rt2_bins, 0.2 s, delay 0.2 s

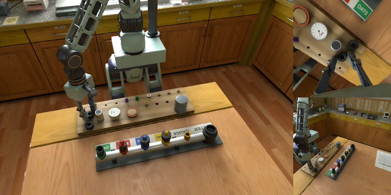R 374 -264 45, 0 0 -100, 79 -61 0, 45. Base. Camera 976 -139 694, -69 15 -71, 23 97 -2

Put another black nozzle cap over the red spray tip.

0 128 128 128 128 128 128 213 128 128 128
